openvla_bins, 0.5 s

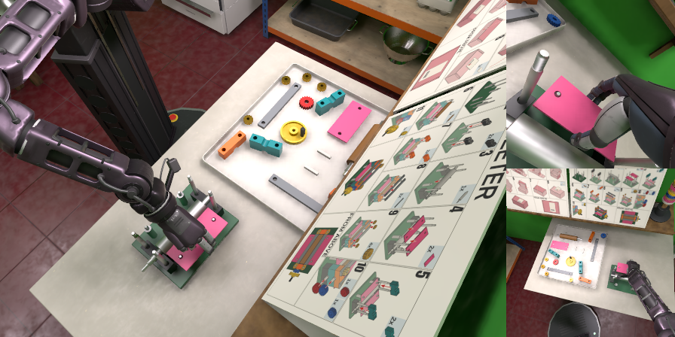R -119 147 751, 4 46 89, 78 54 -32, 55, tips 13 6 105, 20 74 106, 6 74 105, -9 35 47, -18 35 43. Base. Camera 802, -4 -48 -88

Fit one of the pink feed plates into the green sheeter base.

129 130 130 128 128 128 131 127 114 129 128 134 128 128 135 129 128 128 128 128 128 128 128 128 128
